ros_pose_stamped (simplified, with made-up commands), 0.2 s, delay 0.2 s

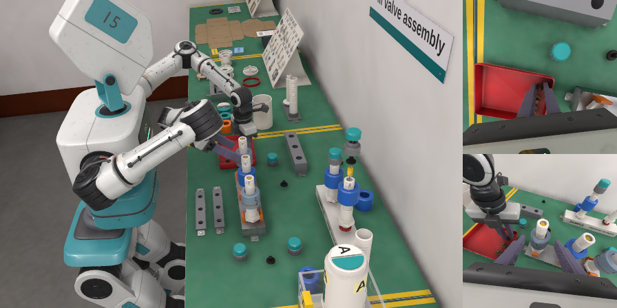R 400 104 160, 72 17 -67, 23 -97 0, 78. L 442 252 26, 0 0 -100, 35 -93 0, 20. Base. Camera 394 -1103 994, 0 82 -57, 99 -5 -8
right_pose: {position: {x: 0.3996, y: 0.1041, z: 0.1605}, orientation: {x: -0.908, y: -0.104, z: -0.404, w: 0.045}}
right_gripper: {position: 0.0780}
left_pose: {position: {x: 0.4421, y: 0.2520, z: 0.0256}, orientation: {x: 0.984, y: 0.180, z: -0.001, w: 0.001}}
left_gripper: {position: 0.0200}
base: {forward: 0.0000, left: 0.0000, turn_left: 0.000}

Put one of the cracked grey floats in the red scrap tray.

right_pose: {position: {x: 0.3997, y: 0.1043, z: 0.1604}, orientation: {x: -0.908, y: -0.105, z: -0.404, w: 0.045}}
left_pose: {position: {x: 0.4427, y: 0.2513, z: 0.0415}, orientation: {x: 0.984, y: 0.180, z: -0.001, w: 0.001}}
left_gripper: {position: 0.0204}
